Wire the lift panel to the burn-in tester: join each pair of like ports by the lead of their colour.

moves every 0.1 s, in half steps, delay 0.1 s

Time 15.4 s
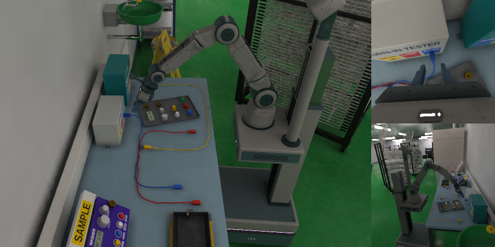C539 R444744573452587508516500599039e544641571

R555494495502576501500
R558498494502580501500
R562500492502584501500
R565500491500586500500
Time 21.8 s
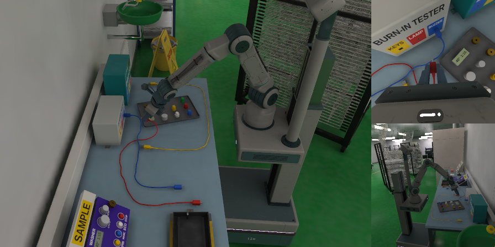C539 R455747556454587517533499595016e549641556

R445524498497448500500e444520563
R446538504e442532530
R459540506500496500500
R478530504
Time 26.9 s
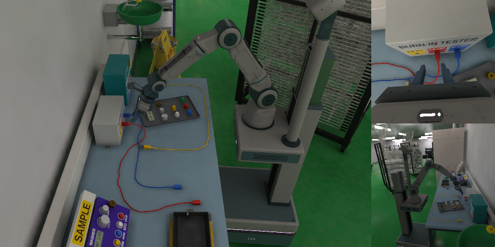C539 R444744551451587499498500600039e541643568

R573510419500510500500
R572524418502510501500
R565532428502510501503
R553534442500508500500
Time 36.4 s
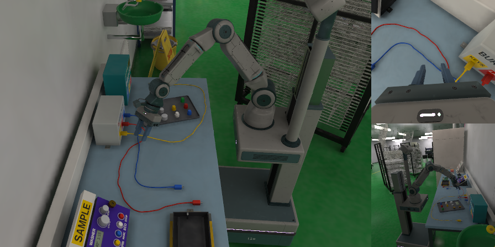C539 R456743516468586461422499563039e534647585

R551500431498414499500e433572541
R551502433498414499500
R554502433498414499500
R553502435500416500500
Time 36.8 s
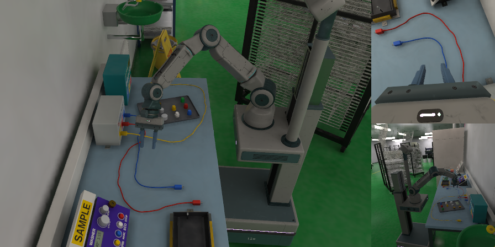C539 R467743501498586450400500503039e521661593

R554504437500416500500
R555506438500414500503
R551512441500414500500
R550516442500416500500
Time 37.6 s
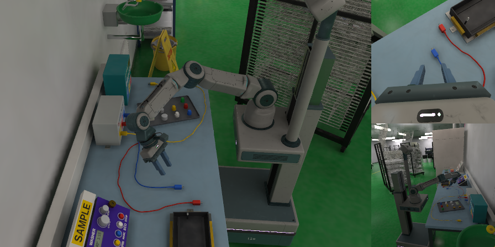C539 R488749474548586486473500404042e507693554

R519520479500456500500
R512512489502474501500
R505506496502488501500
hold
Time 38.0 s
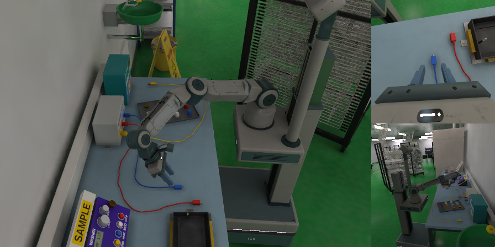C539 R492752470550586500500500400042e510697544

R500500500
hold
hold
R500500500
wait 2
R507510500500500500497
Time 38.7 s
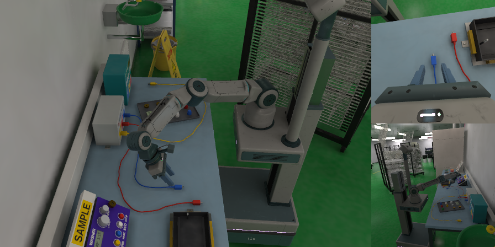C539 R492753470550587501502500400042e510698543

R514522500500498500491
R522536500
R527544499500496500500
R522538500e492514514
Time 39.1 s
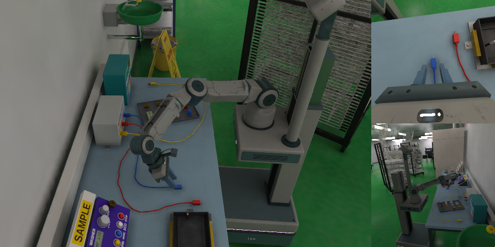C539 R495758469550587502503501400033e509698544

R514524500
R507510500
R504502498498500499497
R500500500498500499497
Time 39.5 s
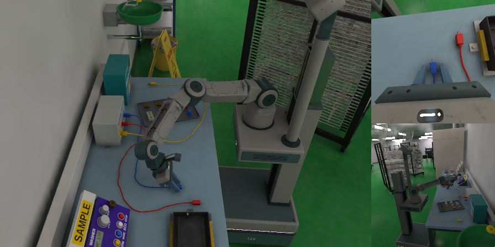C539 R498763469550587503504500400033e508700546

hold
hold
R500498500500500500470
hold
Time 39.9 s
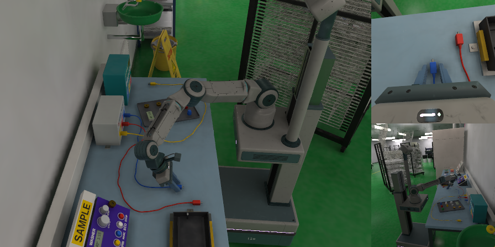C539 R498763469550586502504500400016e508700546

R500500500
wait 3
R500486500
R498472503500502500500
R490452518499512502500
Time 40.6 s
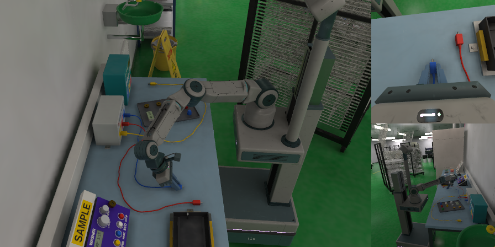C539 R498761469550586502504500400016e508699546

R478434536500526500500
R462420554500544500500
R453418567500556500500
R447416575500562500500
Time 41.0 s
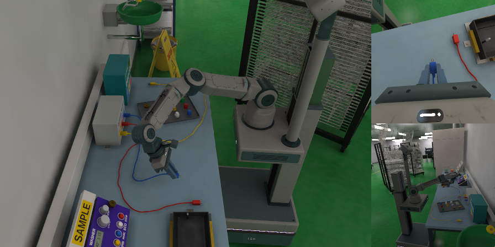C539 R493747478549587490480500402016e507686564

R448416578500564500500
R447420580500562500500
R446426584500562500500e531442602
R446436591500562497500e539446598
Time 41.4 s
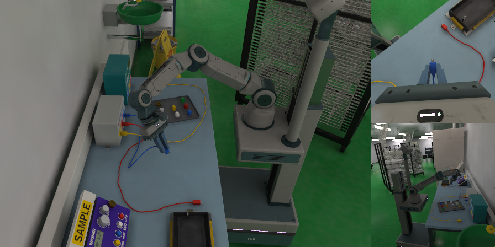C539 R482730495538587469438500422016e513671586

R447444600500562497500e550446596
R450454607500562500500
R452464610500562500500
R453476616500562500500
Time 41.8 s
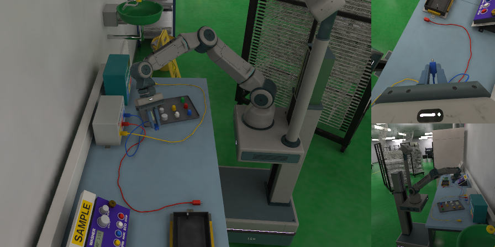C539 R472720514523586456412500453016e522662601

R454484619500562500500
R455488620500562500500
R455492620502562501500
R456492623503562500500
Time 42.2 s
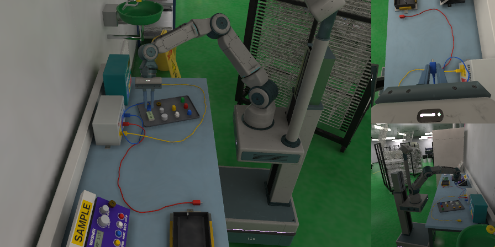C539 R463716539501586449400500498016e537653614

R457492624501562498500
R457496624500562500500
R457500624500562500500e540482516
R459510625502562501500
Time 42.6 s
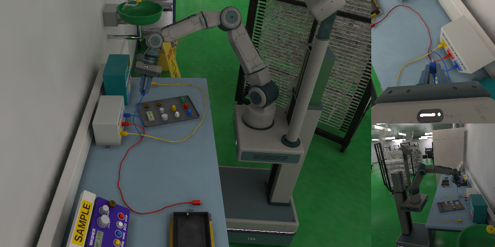C539 R454715566479587455410500543016e549646619

R459526625502562501500
R462544617500562500500
R466562608500564500500
R470582596503564500500
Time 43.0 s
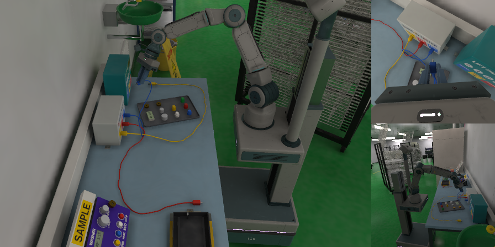C539 R445722595459586471444501583016e552645620

R476596583503562500500
R478602570500560500500
R480600559500554500500
R483588539503532500500
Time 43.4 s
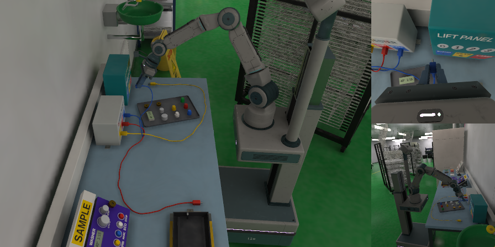C539 R440742613450586492486501599016e544648615

R485572519503512500500
R491552506
R496532499
R498514499
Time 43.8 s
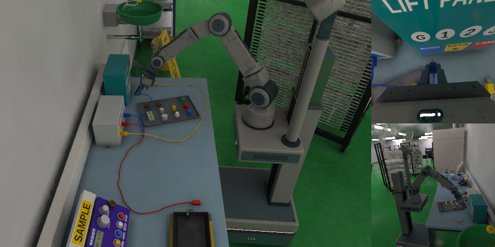C539 R437754617450587498496500600016e537652615

hold
hold
R500500497
hold
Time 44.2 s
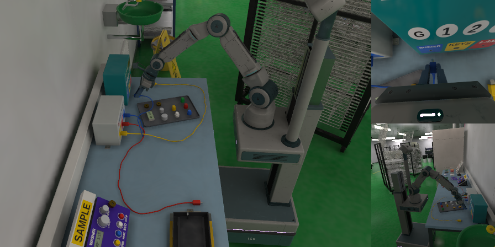C539 R437756617450587498496500600016e536653615

hold
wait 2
R494498498
R490496498
R490496498
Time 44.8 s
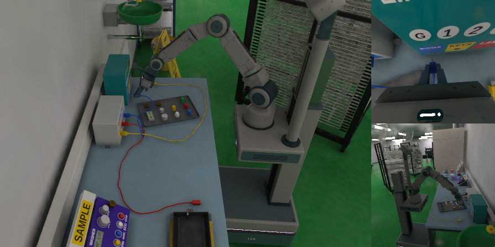C539 R436756617450587498496500600016e536653614

R490494498498498499500
R490496498
R491498499501500498500
R490498498
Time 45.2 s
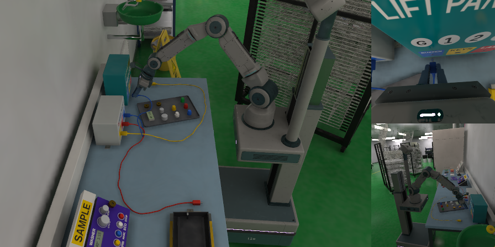C539 R434755616451587497495501600016e535654615

R488498499500500500500
R490500500
R488500499
R490500498
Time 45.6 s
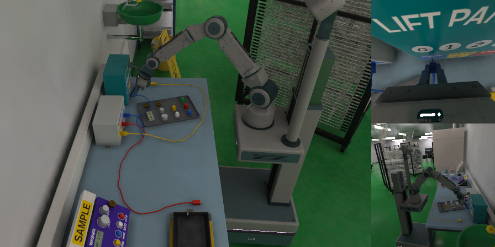C539 R432755616451587497495501600016e534655614

R487500498
R487502498
R485502497
R482502497
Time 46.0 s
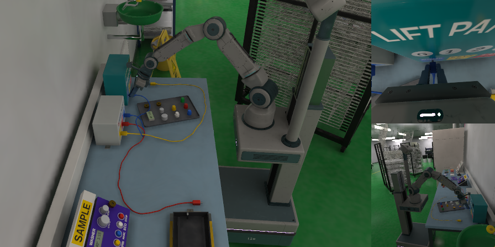C539 R430755616452588497495501600016e532657614

R481502496
R481502496
hold
R490502498
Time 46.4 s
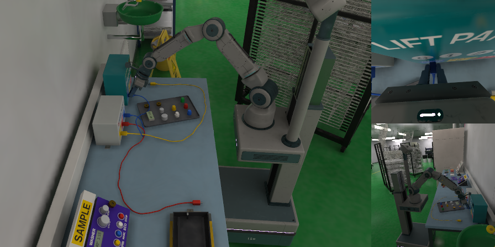C539 R429755616452588497495501600016e531658614

R492502497
R497500498
R500500497
hold
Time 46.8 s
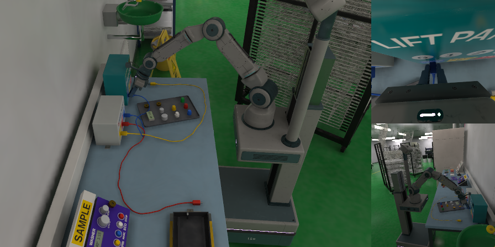C539 R429755616452587497495500600016e531657614

R500500497
hold
hold
R501500498
R504500498
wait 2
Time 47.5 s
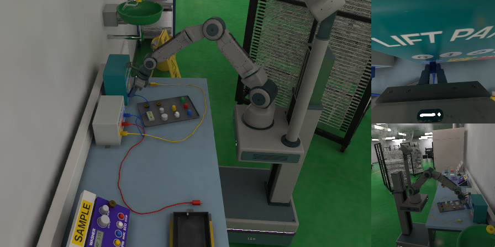C539 R429755616451587497495500600016e532657614

R500498500500500500500
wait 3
R501500498500500500520
hold
hold
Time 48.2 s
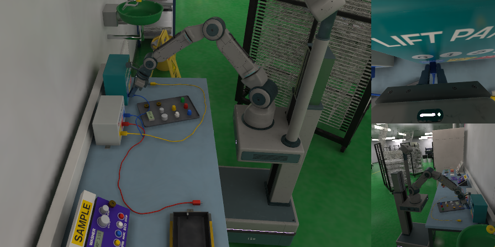C539 R429755616451587497495500600024e532657614

hold
R503496502
R510486500
R520470502
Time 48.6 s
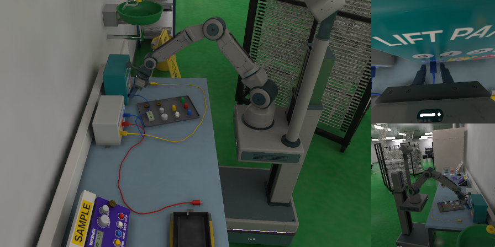C539 R430754616451587497495500600036e533656614

R535450510500500500503
R545444529
R556456559
R560476586
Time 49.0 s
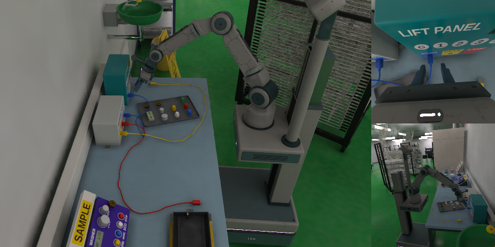C539 R438745620451587498496500600039e540650614

R560494603500502500500
R558506609
R558520609499502502500
R555528602499502502503
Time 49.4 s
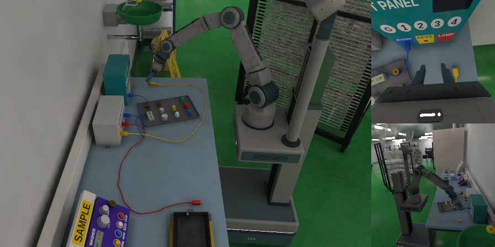C539 R452745644450587498497500600039e554648628

R545536585
R534536563
R522528542
R513516524
